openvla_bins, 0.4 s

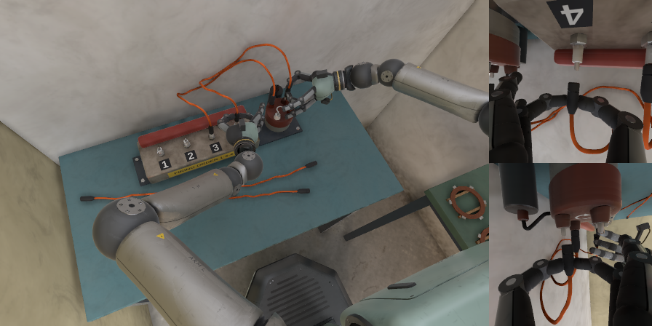R 133 -227 935, -95 14 28, 2 92 -40, 10, tips 0 -17 128, 23 77 146, 0 11 131, -23 77 145. L -21 -152 914, -13 -69 72, -99 9 -9, 10, tips 0 18 128, 23 -77 145, 0 -10 130, -23 -77 145. Base. Camera 927, 5 -41 -91

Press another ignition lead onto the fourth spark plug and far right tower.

128 128 135 125 134 125 0 128 130 128 128 128 128 128 126 127 128 128 128 126 131 135 128 128 128 0 128 127 128 128 128 128 128 130 127 128 128 128 128 128 128
